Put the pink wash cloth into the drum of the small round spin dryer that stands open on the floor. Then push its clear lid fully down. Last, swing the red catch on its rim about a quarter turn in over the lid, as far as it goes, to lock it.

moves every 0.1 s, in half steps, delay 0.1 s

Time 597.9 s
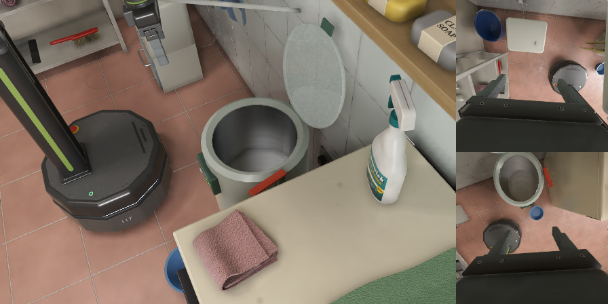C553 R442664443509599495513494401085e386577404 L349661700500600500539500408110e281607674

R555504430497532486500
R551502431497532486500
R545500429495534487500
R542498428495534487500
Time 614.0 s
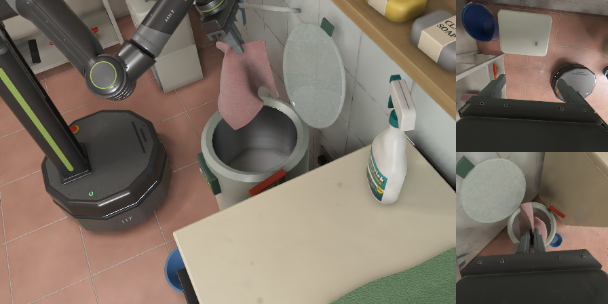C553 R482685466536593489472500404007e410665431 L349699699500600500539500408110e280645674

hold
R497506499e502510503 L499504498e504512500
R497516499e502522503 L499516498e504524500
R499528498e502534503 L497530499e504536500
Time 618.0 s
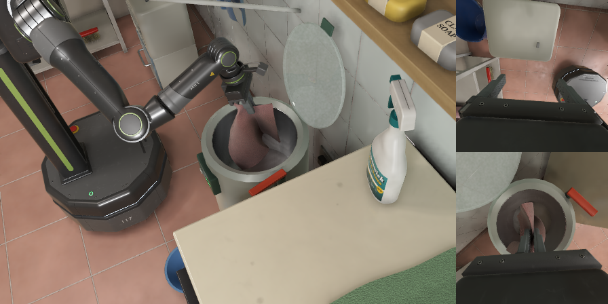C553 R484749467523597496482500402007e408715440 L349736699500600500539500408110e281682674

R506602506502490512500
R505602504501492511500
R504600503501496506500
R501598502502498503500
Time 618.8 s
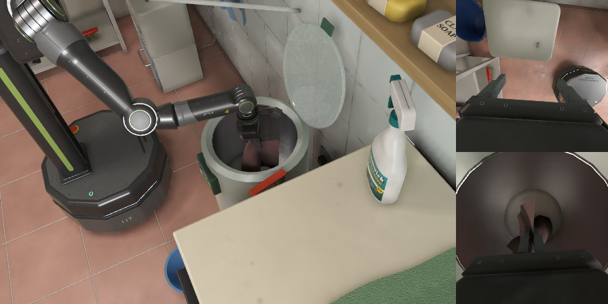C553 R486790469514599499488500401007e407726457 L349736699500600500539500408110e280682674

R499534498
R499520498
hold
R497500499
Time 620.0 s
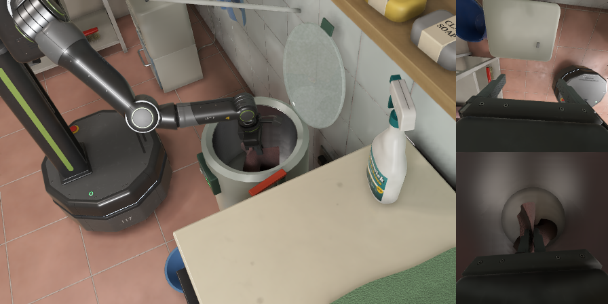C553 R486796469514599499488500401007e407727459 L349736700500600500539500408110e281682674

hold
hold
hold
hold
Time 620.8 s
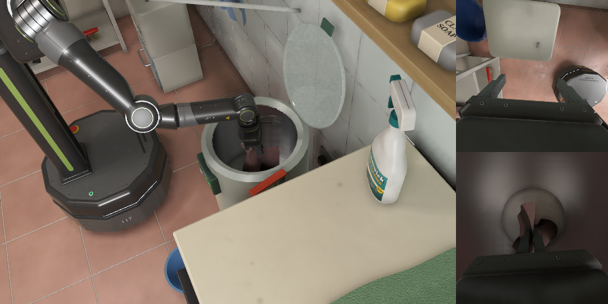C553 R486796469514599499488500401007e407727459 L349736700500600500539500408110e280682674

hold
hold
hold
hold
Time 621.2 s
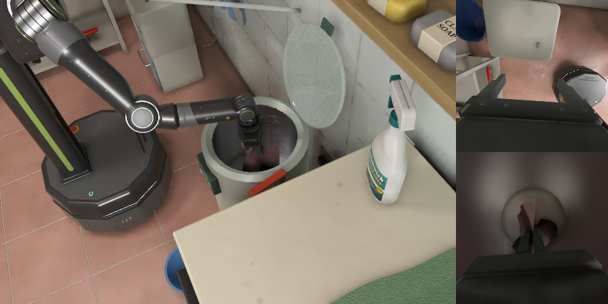C553 R486796469514599499488500401007e407727459 L349736700500600500539500408110e280682674

hold
hold
R499496498500498500540
R499492498500498500540
R499488498500500500540
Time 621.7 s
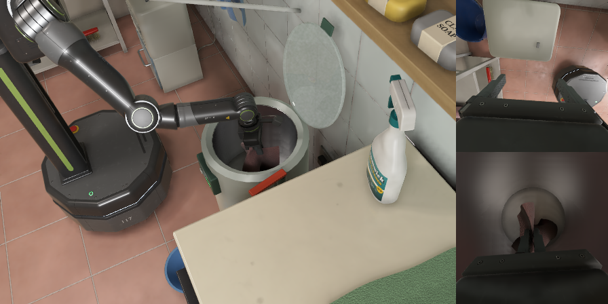C553 R486795469514599499489500401007e407727458 L349736700500600500539500408110e280682674

R499484498500500500540
R499474498500500500538
R499462498
R499438498
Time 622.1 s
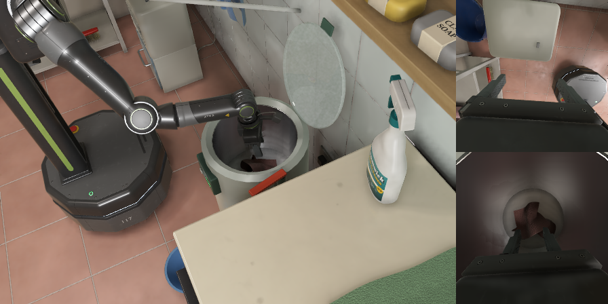C553 R486789469514599498488500401055e407726456 L349736700500600500539500408110e280682674

R497418499
R496404500501500497500
R495400498501500493500
R492400498499500489500
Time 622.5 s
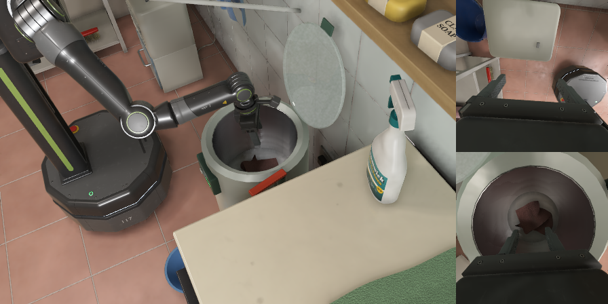C553 R485770469517599498488500401055e406722448 L349736700500600500539500408110e280682674

R490402499498500488500
R491402500498500485500
R491408500498500485500
R490428499499500489500
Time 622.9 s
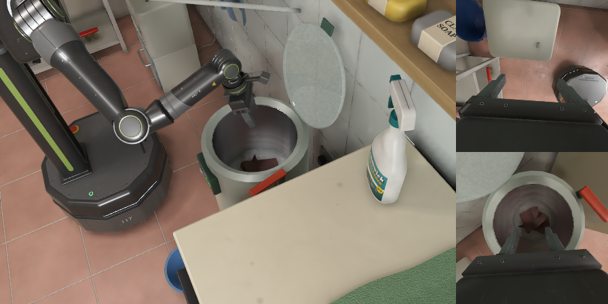C553 R483748469528596496488500401055e405716439 L349736699500600500539500408110e281682674

R495450498501500493500
R497476499
hold
R499498498
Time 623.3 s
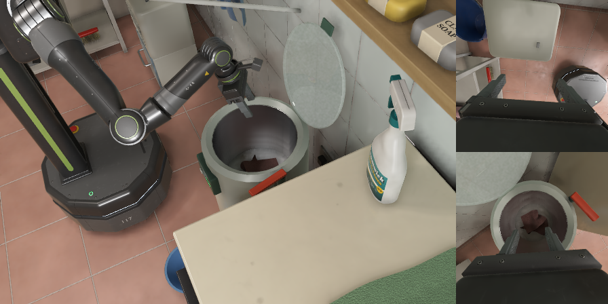C553 R483742469531595497488500401055e406713436 L349736699500600500539500408110e281682674

hold
R500498500499500498460
R503502505497500495460
R504504511497500490460
R508506523494500485500
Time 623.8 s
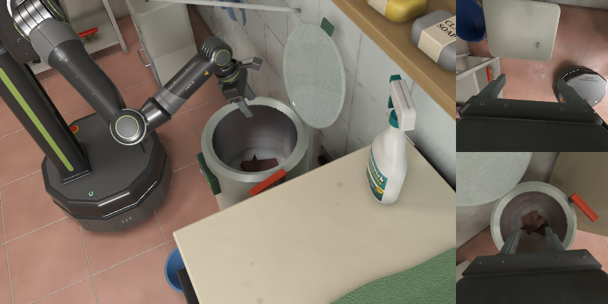C553 R483742470533594495488499401054e405715437 L349736699500600500539500408110e281682674

R513508532492500477460
R517510543488500470468
R518512549486502467500
R519512551485502465500
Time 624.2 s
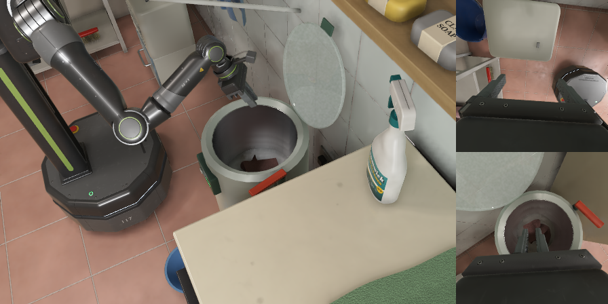C553 R487744478550586488487494401008e402727450 L349736699500600500539500408110e281682674

R518510549485500465500
R517508550487500464500
R517506550487500464500
R518506552485500465500
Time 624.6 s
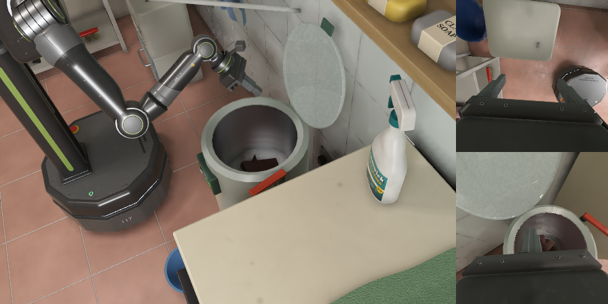C553 R491746490571568480484488402000e393738468 L349736700500600500539500408110e281682674

R518506552485500465500
R515504551485500465500
R515504551485500465500
R515502551485500465500
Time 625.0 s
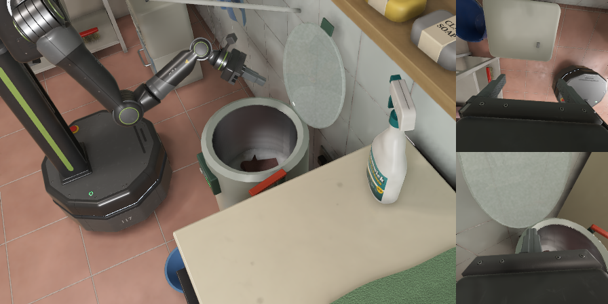C553 R495748502585545474480481404000e384744486 L349736700500600500539500408110e281682674

R515500551482500464500
R516498553482498464500
R516496553485496465500
R519494554485496465500
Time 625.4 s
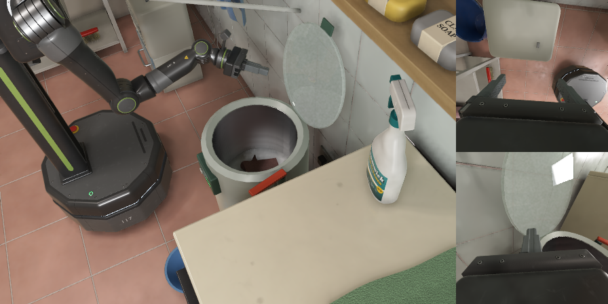C553 R498748514594517470475475406000e382744498 L349736700500600500539500408110e281682674

R522494552483496466500
R527492549484496468500
R533490543485494469500
R542486534488494475500
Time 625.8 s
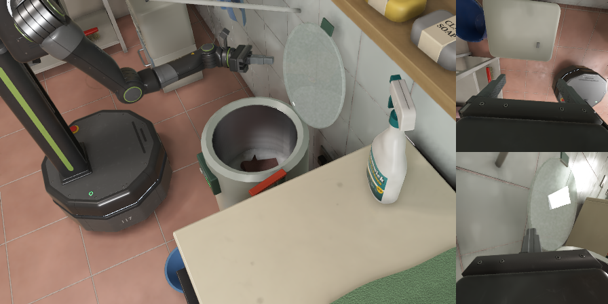C553 R504747526596490473471470409000e390739506 L349736700500600500539500408110e280682674

R546484518491496480500
R550480500495498487500
R550480486
R538480479
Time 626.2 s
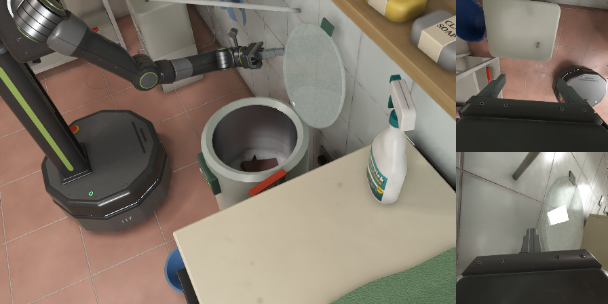C553 R515744529594476476469469410000e404731508 L349736700500600500539500408110e280682674

R522480474
R497478470506500503500
R474476466515502506500
R457470460520504507500
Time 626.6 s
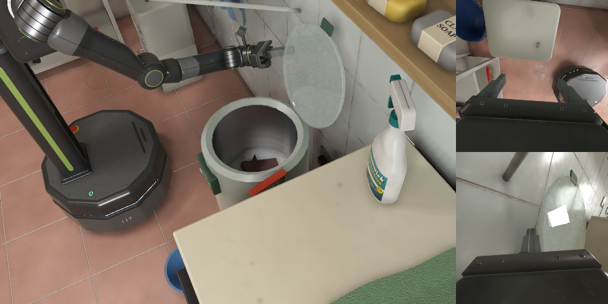C553 R517740524595479476470472409000e401734504 L349737700500600500539500408110e280682674

R447468454525504509500
R436470446529506511500
R429476446530508513500
R426478445527510515500
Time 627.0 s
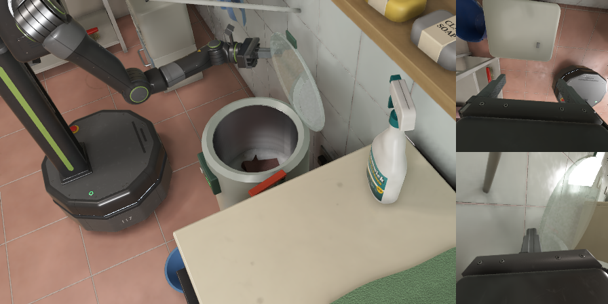C553 R505737516595493470469488406000e386743498 L349736700500600500539500408110e280682674

R428480444522510520500
R428482441519508526500
R431490438516506532500
R434498431512504534500
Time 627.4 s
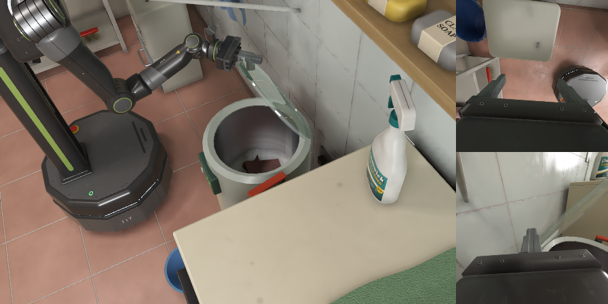C553 R489734507592515465465499406000e375746493 L349737700500600500539500408110e280682674

R438506427512504534500
R438514427513504536500
R442524429512504537500
R448530428511504535500
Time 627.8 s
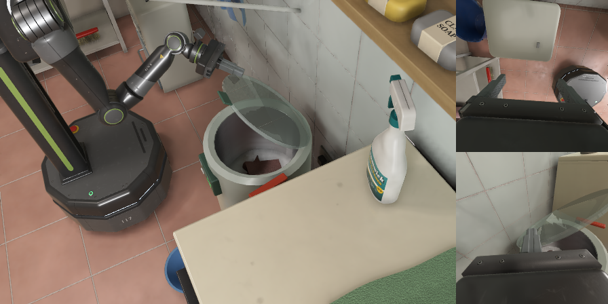C553 R475735494584543466463500407000e373747480 L349736700500600500539500408110e281682674

R453534428512504534500
R457540432513502536500
R458540441513502536500
R463542447515502535500
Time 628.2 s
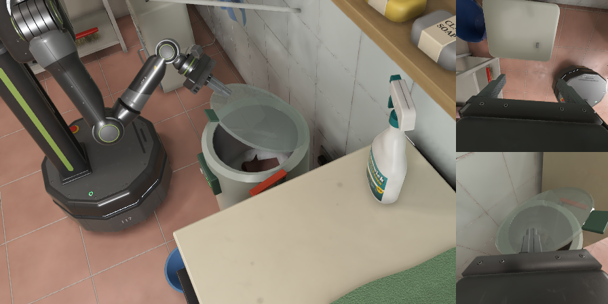C553 R465743479569566470461499408000e376741456 L349736699500600500539500408110e281682673

R468550447515504535500
R473556448514504533500
R476560454514504529500
R481562462512502521500 L503498496
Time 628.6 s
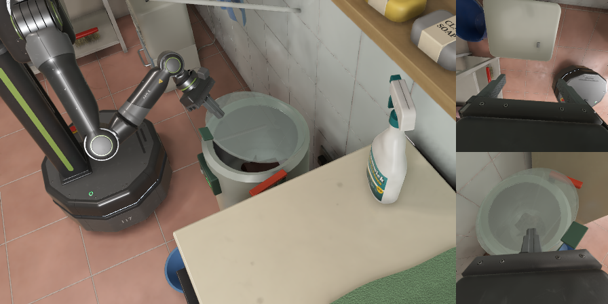C553 R459754469550584476459499409000e377731437 L349736700500600500539500408110e281682674

R486562471508500514500
R490556483504500507500
R493548492
R494540497
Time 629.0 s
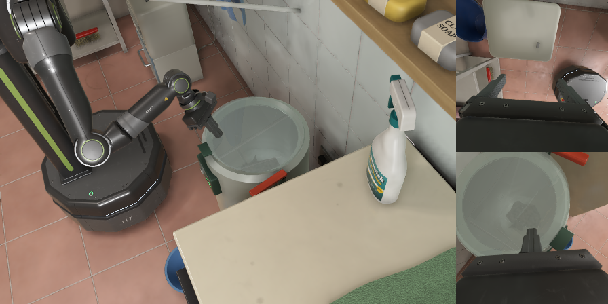C553 R456767464541589480458500409000e373731436 L349736700500600500539500408110e281683674

R495532498
R497520499
R499518498 L499498498
R499520498
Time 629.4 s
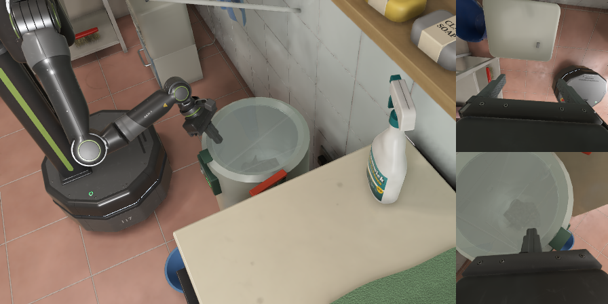C553 R456771463543588480458499409000e371733437 L349736700500600500539500408110e281683673

hold
hold
R502508495
R505494488
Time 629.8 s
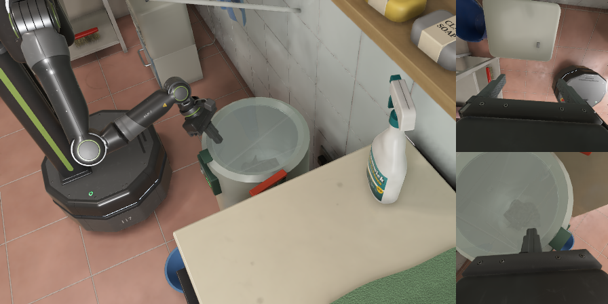C553 R456771463543588480458499409000e371732437 L349737700500600500539500408110e281683673

R513476474
R522460462501502502500 L496496497
R532458446
R541466429501500502500
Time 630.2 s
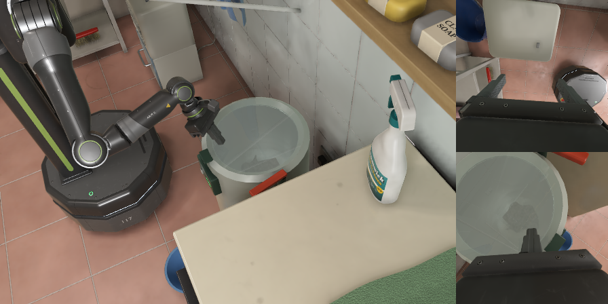C553 R460766457541589480457499410000e377723427 L349736700500600500539500408110e281682674

R549480415504502503500 L499498498
R552490409
R553494406501502502500
R554496408501502502500
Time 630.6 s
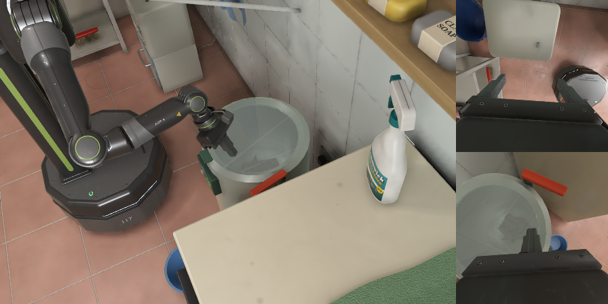C553 R471762438539590481456500410000e384709417 L349736699500600500539500408110e281682674

R553498411501502502500
R549500415501500502500
R543504426501500502500
R537510438
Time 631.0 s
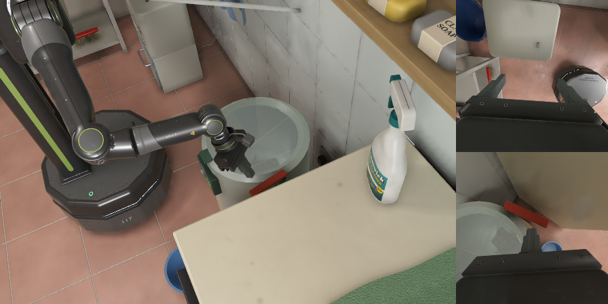C553 R482762419537591482455500411000e391703418 L349736699500600500539500408110e281682674

R527520458
R516526475
R507528492
R497528506500502500500
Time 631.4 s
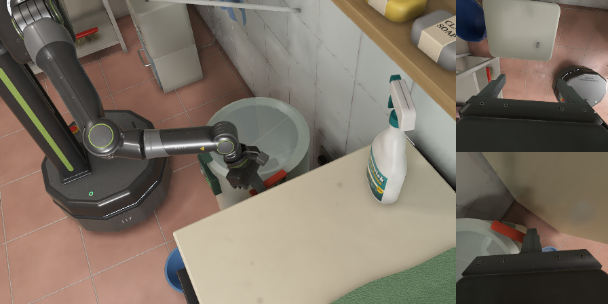C553 R488767411537591482455500411000e396706422 L349736699500600500539500408110e281682674

R487520521502506499500
R479512532503510498500
R474506544507518496500
R473502550510526497500
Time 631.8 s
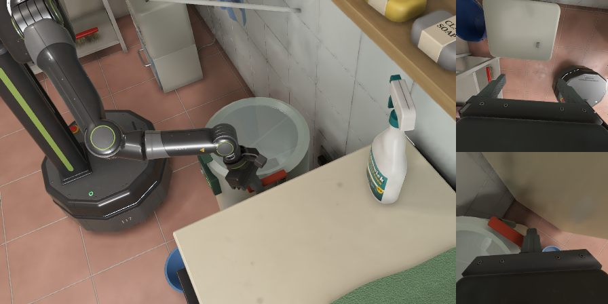C553 R485771416536591481450502414000e392709422 L349736699500600500539500408110e281682674

R476500552511530496500
R483500555513532495500
R492498555513534495500
R499498556513534495500
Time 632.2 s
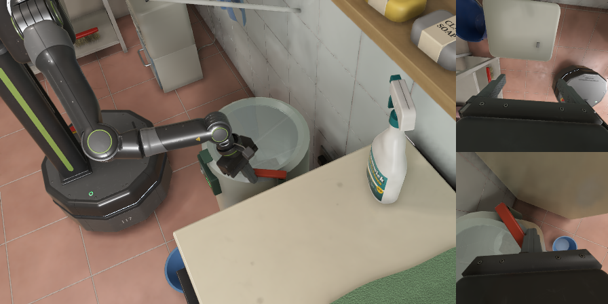C553 R481771428535592481431512428000e390713424 L349736699500600500539500408110e281682674

R508498555511532496500
R514498554511528496500
R518498549510522497500
R519500542506516499500
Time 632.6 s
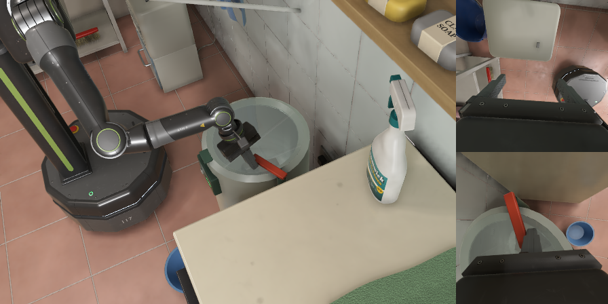C553 R483771440534592481417520447000e395719432 L349736699500600500539500408110e281682674

R515502531
R511504519502502499500 L499498498
R508504510
hold
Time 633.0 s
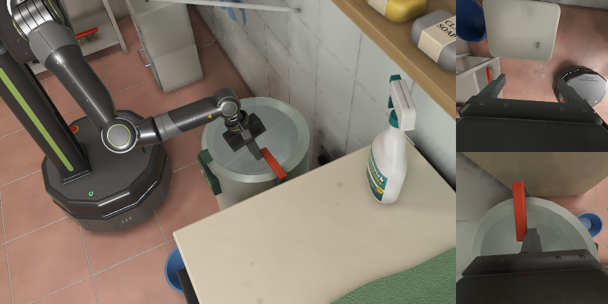C553 R486771445533592481414521452000e398721437 L349736699500600500539500408110e281682674

hold
R502506503
hold
hold
R502510503502500499520
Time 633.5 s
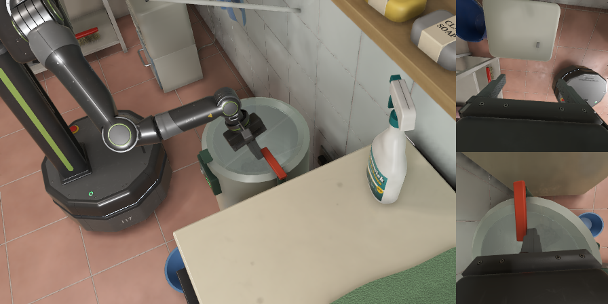C553 R486771446533592480415521452000e398721437 L349736699500600500539500408110e281682673

R502512503
R504514503
hold
R504514503
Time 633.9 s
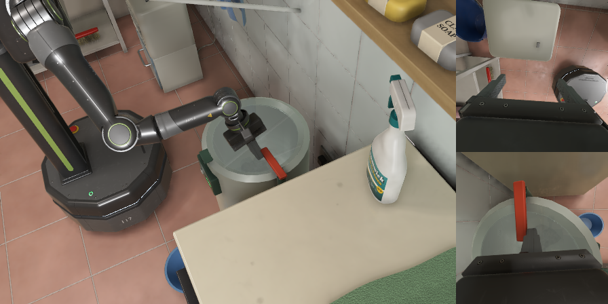C553 R487771446533592480415521452002e398721438 L349736700500600500539500408110e281683673

R502514503
hold
hold
hold
R490500499502498499540
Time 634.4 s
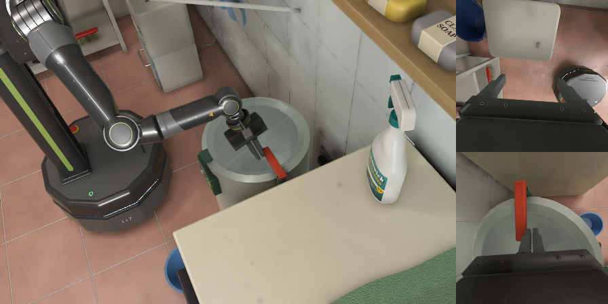C553 R487771446533592480414520453005e399721438 L349736699500600500539500408110e281683673

R479484496499496498540
R474454494492496498540
R478422501482494496540
R484412504471494498540
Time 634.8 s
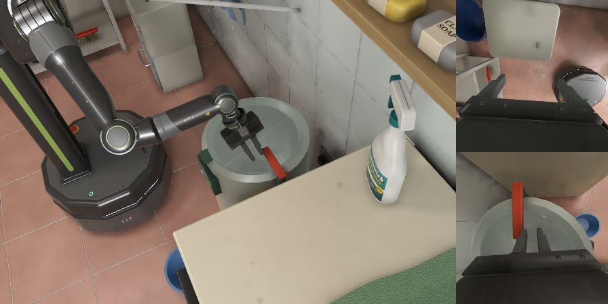C553 R483765445534591476415518451021e396719433 L349736699500600500539500408110e281682674

R496412509466494496540
R501410511464496497540
R500414512465496499540 L497498499
R499432510472496499539
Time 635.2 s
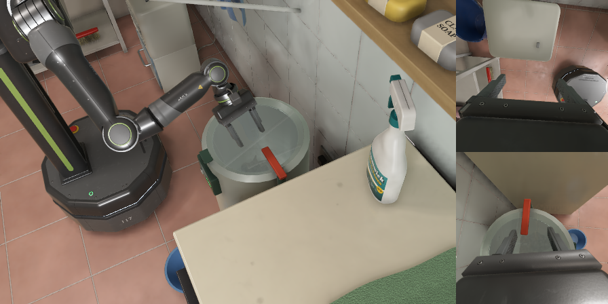C553 R482745448537582455417507444079e401720439 L349736699500600500539500408110e281682674

R499456507481498499500 L497498499
R501478502490500499500
hold
hold
